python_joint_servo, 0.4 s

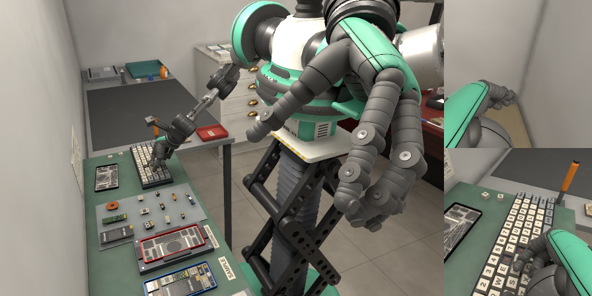R joints 8 47 -42 120 -1 -101 150, 383 -273 45, 47 7 -88, -5 -99 -10, 18, tips 15 22 124, 17 66 124, 6 44 74, -10 40 66, -22 39 59. L joints 51 125 -28 131 -112 75 -46, 373 498 500, 73 6 -68, 4 -100 -4, 96, tips 15 12 123, 21 -106 124, 4 -106 125, -13 -107 122, -28 -104 102. Torso joints 381. Base. Camera 504 666 626, -33 -81 -49, -92 38 -2
right.servo_j([0.136, 0.820, -0.741, 2.098, -0.010, -1.764, 2.618])
right.gripper.move(0.018)
right.move_thumb(0.015, 0.022, 0.124)
right.move_index(0.017, 0.066, 0.124)
right.move_middle(0.006, 0.044, 0.074)
right.move_ring(-0.010, 0.040, 0.066)
right.move_little(-0.022, 0.039, 0.059)
left.servo_j([0.886, 2.180, -0.489, 2.292, -1.955, 1.302, -0.808])
left.gripper.move(0.096)
left.move_thumb(0.015, 0.012, 0.123)
left.move_index(0.021, -0.106, 0.124)
left.move_middle(0.004, -0.106, 0.125)
left.move_ring(-0.013, -0.107, 0.122)
left.move_little(-0.028, -0.104, 0.102)
torso.move(0.381)
base.move(0.000, 0.000, 0.000)

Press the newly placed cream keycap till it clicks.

right.servo_j([0.169, 0.798, -0.703, 2.116, 0.041, -1.843, 2.582])
right.move_thumb(0.015, 0.025, 0.124)
right.move_index(0.015, 0.070, 0.125)
left.servo_j([0.892, 2.185, -0.491, 2.293, -1.951, 1.301, -0.811])
